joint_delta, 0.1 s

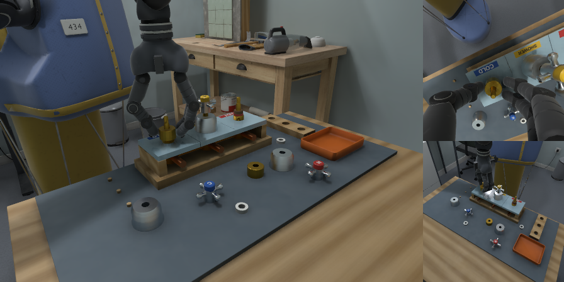R joints 121 39 -116 134 -70 14 143, 556 -162 934, 0 0 -100, 78 63 0, 37, tips 0 -30 177, 15 29 178, -15 29 178. Torso joints 597. Camera 941 -592 1165, -48 76 -43, 85 52 -3

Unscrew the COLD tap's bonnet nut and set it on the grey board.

R492501505500496496665495t500505500i500495500m500495500
